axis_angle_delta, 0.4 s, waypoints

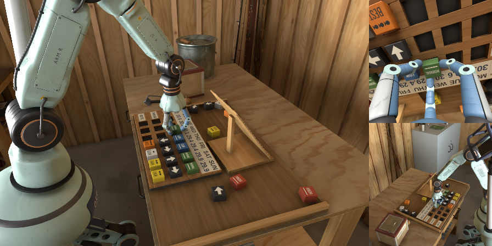R 361 147 60, 0 1 -100, 72 70 0, 39, tips 0 -27 146, 24 14 147, -24 14 146. Base. Camera 200 -645 586, 21 82 -53, 96 -27 -4

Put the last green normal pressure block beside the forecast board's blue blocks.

position: 0.0 0.0 -0.9; rotation: 0.34 -0.94 -0.02 0.1; gripper: 3.7; thumb: 0.0 0.0 0.0; index: 0.0 0.0 0.0; middle: 0.0 0.0 0.0
base: 0.0 0.0 0.0
